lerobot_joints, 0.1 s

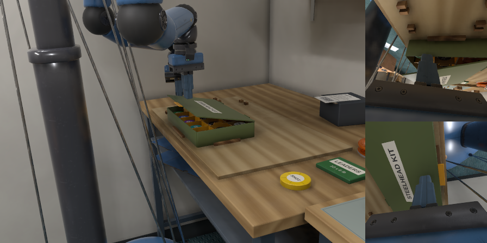R joints -57 -11 107 0 -96 -34, 237 24 128, 0 0 -100, -100 -1 0, 0. L joints 23 -17 95 28 -101 -130, 256 180 78, -17 -56 -81, 96 -29 0, 0. Torso joints 837. Base. Camera -80 -958 376, 27 91 -31, 95 -31 -6
{"right_j1.pos": -57.0, "right_j2.pos": -11.2, "right_j3.pos": 106.8, "right_j4.pos": -0.3, "right_j5.pos": -95.6, "right_j6.pos": -33.9, "right_grip.pos": 0, "left_j1.pos": 22.9, "left_j2.pos": -17.0, "left_j3.pos": 94.7, "left_j4.pos": 27.6, "left_j5.pos": -101.2, "left_j6.pos": -130.0, "left_grip.pos": 0, "t1.pos": 836.6, "forward.pos": 0.0, "left.pos": 0.0, "turn_left.pos": 0.0}

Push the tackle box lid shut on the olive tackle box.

{"right_j1.pos": -57.9, "right_j2.pos": -11.6, "right_j3.pos": 103.6, "right_j4.pos": 0.0, "right_j5.pos": -91.9, "right_j6.pos": -33.0, "right_grip.pos": 0, "left_j1.pos": 22.8, "left_j2.pos": -16.1, "left_j3.pos": 91.6, "left_j4.pos": 26.7, "left_j5.pos": -100.0, "left_j6.pos": -132.4, "left_grip.pos": 0, "t1.pos": 836.7, "forward.pos": -0.1, "left.pos": 0.0, "turn_left.pos": 0.0}
